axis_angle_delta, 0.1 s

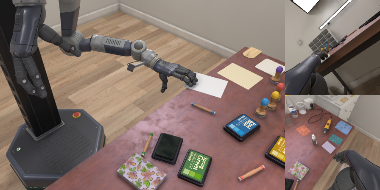R 557 -111 1051, 26 35 -90, 21 -93 -31, 96, tips 15 -12 123, 21 106 124, 4 106 125, -13 107 122, -28 104 102. L 530 352 707, 62 6 -79, -78 -7 -62, 96, tips 15 36 106, 22 -129 107, 4 -130 107, -13 -131 104, -30 -123 86. Camera 1000 -292 1370, -55 52 -66, 70 72 -1

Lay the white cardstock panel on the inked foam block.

right position: 0.0 0.0 0.0; rotation: -0.17 -0.97 -0.14 0.1
left position: -0.3 0.1 1.3; rotation: 0.02 -1.00 0.00 0.6; thumb: 0.0 0.0 0.1; index: 0.0 0.4 0.3; middle: -0.1 0.2 0.1; ring: 0.0 0.0 0.0; little: -0.1 -0.2 -0.2
